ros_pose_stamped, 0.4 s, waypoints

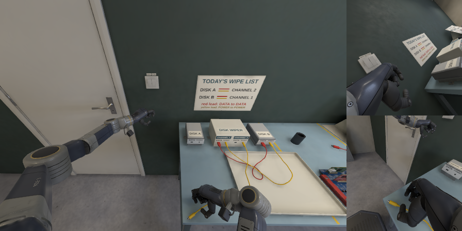R 315 -104 52, -23 35 -91, 84 54 -1, 13, tips 17 27 106, 17 67 108, 6 43 74, -10 40 66, -22 39 59. L 748 133 176, 47 -53 -71, -47 53 -71, 15, tips 17 -25 106, 17 -69 107, 6 -43 75, -10 -40 66, -21 -39 60. Base. Head 0 37. Camera 120 1 684, 79 0 -61, 0 -100 0
right_pose: {position: {x: 0.3151, y: -0.1035, z: 0.0520}, orientation: {x: -0.468, y: -0.857, z: -0.101, w: 0.192}}
right_gripper: {position: 0.0127}
right_thumb: {thumb_x: 0.0171, thumb_y: 0.0273, thumb_z: 0.1061}
right_index: {index_x: 0.0173, index_y: 0.0665, index_z: 0.1078}
right_middle: {middle_x: 0.0061, middle_y: 0.0434, middle_z: 0.0738}
right_ring: {ring_x: -0.0098, ring_y: 0.0402, ring_z: 0.0656}
right_little: {little_x: -0.0217, little_y: 0.0394, little_z: 0.0593}
left_pose: {position: {x: 0.7481, y: 0.1331, z: 0.1761}, orientation: {x: -0.327, y: 0.864, z: -0.359, w: 0.135}}
left_gripper: {position: 0.0155}
left_thumb: {thumb_x: 0.0172, thumb_y: -0.0254, thumb_z: 0.1059}
left_index: {index_x: 0.0172, index_y: -0.0685, index_z: 0.1075}
left_middle: {middle_x: 0.0059, middle_y: -0.0432, middle_z: 0.0745}
left_ring: {ring_x: -0.0099, ring_y: -0.0402, ring_z: 0.0660}
left_little: {little_x: -0.0213, little_y: -0.0388, little_z: 0.0599}
base: {forward: 0.0000, left: 0.0000, turn_left: 0.000}
head: {pan: 0.002, tilt: 0.651}

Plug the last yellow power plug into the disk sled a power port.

right_pose: {position: {x: 0.2993, y: -0.0801, z: -0.0058}, orientation: {x: -0.475, y: -0.853, z: -0.103, w: 0.191}}
right_gripper: {position: 0.0129}
right_thumb: {thumb_x: 0.0171, thumb_y: 0.0272, thumb_z: 0.1061}
right_index: {index_x: 0.0172, index_y: 0.0662, index_z: 0.1078}
right_middle: {middle_x: 0.0061, middle_y: 0.0436, middle_z: 0.0741}
right_ring: {ring_x: -0.0099, ring_y: 0.0401, ring_z: 0.0656}
right_little: {little_x: -0.0216, little_y: 0.0394, little_z: 0.0593}
left_pose: {position: {x: 0.7481, y: 0.1329, z: 0.1763}, orientation: {x: -0.326, y: 0.864, z: -0.358, w: 0.135}}
left_gripper: {position: 0.0156}
left_index: {index_x: 0.0171, index_y: -0.0686, index_z: 0.1075}
left_middle: {middle_x: 0.0059, middle_y: -0.0433, middle_z: 0.0747}
left_ring: {ring_x: -0.0098, ring_y: -0.0403, ring_z: 0.0666}
left_little: {little_x: -0.0205, little_y: -0.0388, little_z: 0.0599}
base: {forward: -0.0001, left: 0.0001, turn_left: 0.000}
